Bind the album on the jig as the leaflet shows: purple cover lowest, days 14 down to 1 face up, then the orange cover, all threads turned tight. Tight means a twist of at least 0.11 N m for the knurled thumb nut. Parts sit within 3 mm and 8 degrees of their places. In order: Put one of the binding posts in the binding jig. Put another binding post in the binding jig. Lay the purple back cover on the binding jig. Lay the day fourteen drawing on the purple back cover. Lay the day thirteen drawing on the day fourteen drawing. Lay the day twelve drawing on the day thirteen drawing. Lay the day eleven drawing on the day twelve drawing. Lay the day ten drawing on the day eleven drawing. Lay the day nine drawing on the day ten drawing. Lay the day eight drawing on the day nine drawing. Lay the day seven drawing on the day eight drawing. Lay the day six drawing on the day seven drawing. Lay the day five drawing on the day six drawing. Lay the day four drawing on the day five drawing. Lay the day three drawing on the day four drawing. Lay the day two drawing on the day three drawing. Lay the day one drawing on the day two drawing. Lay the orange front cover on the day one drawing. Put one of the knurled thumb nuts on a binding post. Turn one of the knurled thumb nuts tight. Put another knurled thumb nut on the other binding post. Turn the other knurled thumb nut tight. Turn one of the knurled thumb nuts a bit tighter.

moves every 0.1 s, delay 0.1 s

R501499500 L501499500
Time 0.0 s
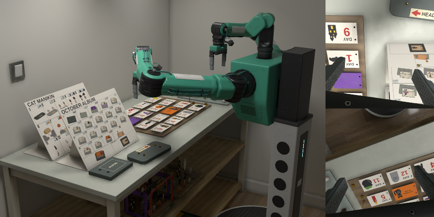C518 R579640848501600500436501423110e647597909 L477658775500600500435500424110e490617684

B500500503
B501502512
B502504524
B503505536
B504507546
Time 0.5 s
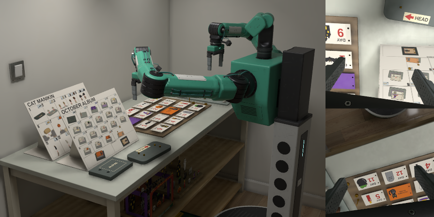C518 R571640843501600500441501419110e635597909 L475658764500600500441500419110e494617674

B504509555
B505510563
B505510569
B505511573
B505512576
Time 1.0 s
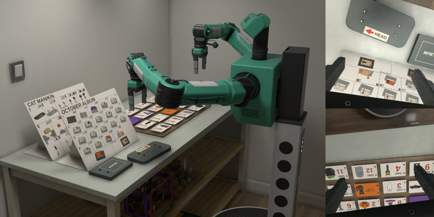C518 R547640822501600500463501407110e592597902 L473658722500600500463500407110e513617638

B506512576
B506511574
B505511570
B505510564
B504509557
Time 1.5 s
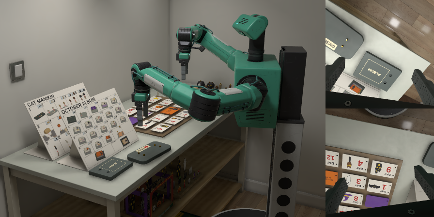C518 R528640795501600501487501401110e556597886 L481658679500600500487500401110e539617612

B503507549
R502500502 B503505538
B503504527
B501503515
hold
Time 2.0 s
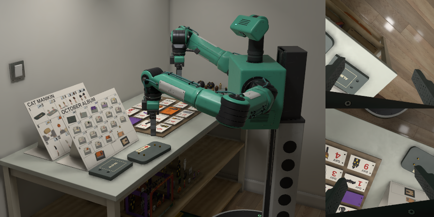C518 R520640776501600501503501400110e530597868 L492658655500600500502500400110e562617595

hold
hold
hold
hold
hold
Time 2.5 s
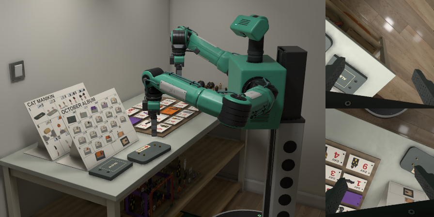C518 R520640776501600501503501400110e530597868 L492658655500600500502500400110e562617595

hold
hold
R501499502500501500500
R499500506499504500500
R497500511498508500500e505509511
R495501517498512500500e507514515
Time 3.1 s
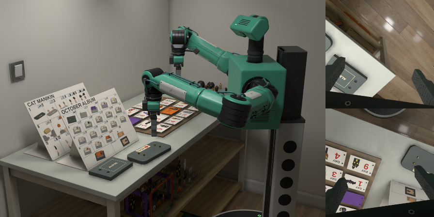C518 R520640779501600499496499400110e532599870 L492658655500600500502500400110e562617595

R493501523497516500500e511517519
R492502528497520500500e516520526
R493504533497524499500e520523529
R494506539497528499500e525526531
R494506544497530499500e530526531
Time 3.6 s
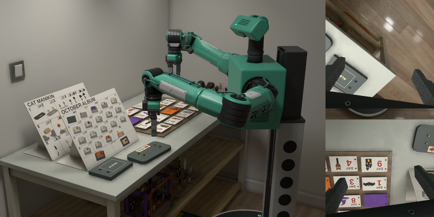C518 R515643795501600493456494411110e542610885 L492658655500600500502500400110e562617595

R496508547497532499500e535527531
R499510551498535498500e540526530
R503511553499536497500e543523527
R507511554500536498500e546522524
R510511554501537498500e548519521
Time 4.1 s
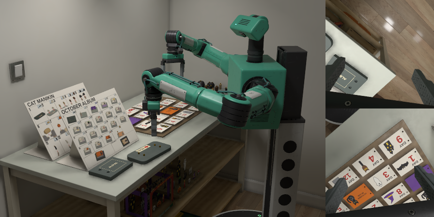C518 R515648823499600490410495458110e566624901 L492658655500600500502500400110e562617595

R514510552501536497500e548515517
R517510549502534497500e547511513
R519509545503531498500e544509510
R519507540503528498500
R519505535503525498500
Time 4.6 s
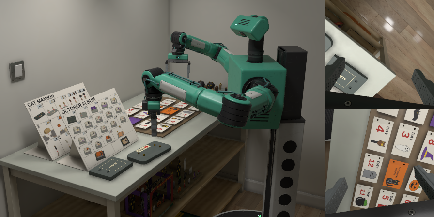C518 R524654850498600495402499520110e593630908 L492658655500600500502500400110e562617595

R518504530503522498500
R516503523503518498500
R512501517502513499500
R507500510501508500500
R504500504501503500500
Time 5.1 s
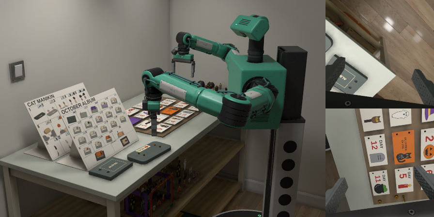C518 R531656862500600499413500549110e606631908 L492658655500600500502500400110e562617595

hold
hold
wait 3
R502498499
hold
hold
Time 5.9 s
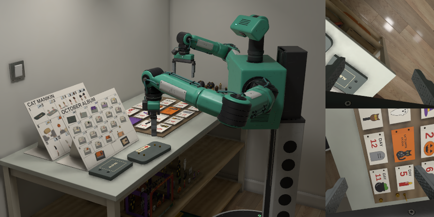C518 R531655862500600500413500549110e606631908 L492658655500600500502500400110e562617595

R500500501500500500460 L502499499
R497503508500500500460 L509499495
R494508517500500500460 L517499489
R489513528500501500470 L527499482
R485517537 L534499478
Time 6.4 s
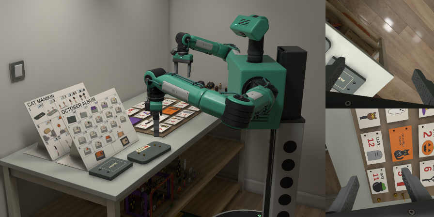C518 R529657865500600500413500549062e607631908 L495658653500600500502500400110e566618593

R482520541 L531499480
R481521543 L524499485
R480522544 L515499490
R481522544 L508499494
R481521544 L504499498
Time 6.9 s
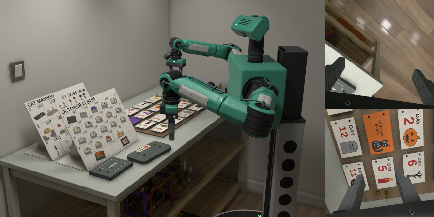C518 R518670890501600499413501550050e608631908 L510658643500600500502500400110e582623587

R481521544
R480521544
R480521543501501501500 L501500499
R481521543
R481521543
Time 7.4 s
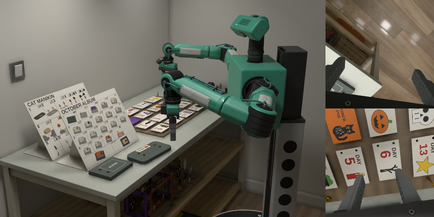C518 R507682915501600499414501550050e599632908 L510658643500600500502500400110e582623587

R481521544
R480521544
R480521542
R482520540
R485517533
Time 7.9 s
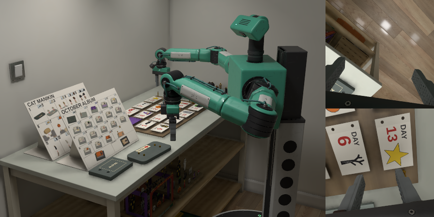C518 R496695939501600499414501550050e582636906 L510658643500600500502500400110e582623587

R488513525
R492508516
R496504508
R499501503
hold
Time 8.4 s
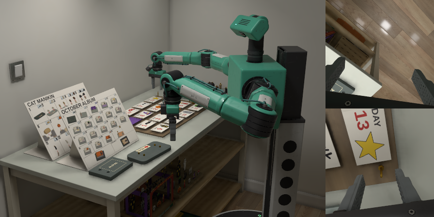C518 R492701949500600500414501550050e572638904 L510658643500600500502500400110e582623587

hold
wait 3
R501498499 L502499499
L503499498
hold
hold
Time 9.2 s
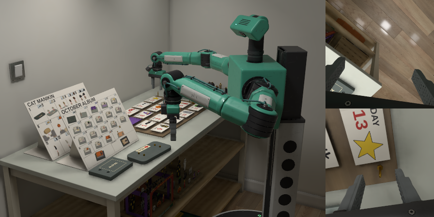C518 R491701949500600500414500550050e572638904 L510657643500600500502500400110e582623587

hold
R505502505500500500477
R508506510
R507510508
R503513503
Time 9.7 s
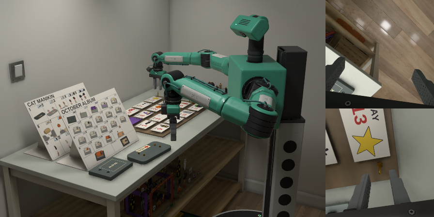C518 R494703952500600500414500550027e572639903 L511657643500600500502500400110e582623587

R501514500
R501513499
R501510499
R501507499
hold
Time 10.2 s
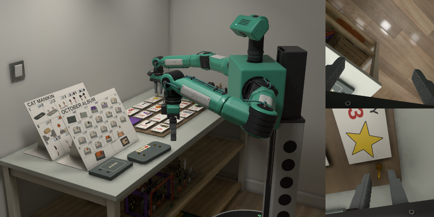C518 R494711953501600500413501550027e571641903 L511657643500600500502500400110e582623587

hold
R501499500500500500473
hold
hold
R501498499
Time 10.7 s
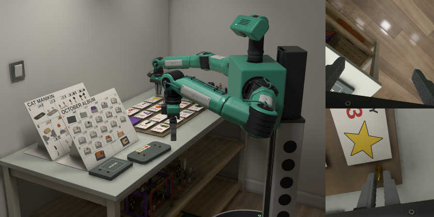C518 R494711953501600500413501550004e571642903 L511657643500600500502500400110e582623587

R501496499
R501488499
R501478498
R501468494e507488502
R500464488e508487503
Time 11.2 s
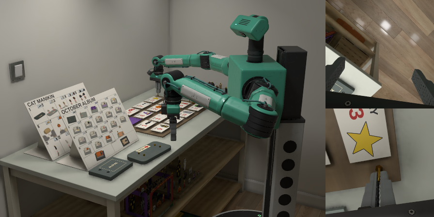C518 R494705952500600500413500550004e573638904 L510657643500600500502500400110e582623587

R500474473500501500500
R498488457
R497496449500501500500
R496498446499502500500
R496499445
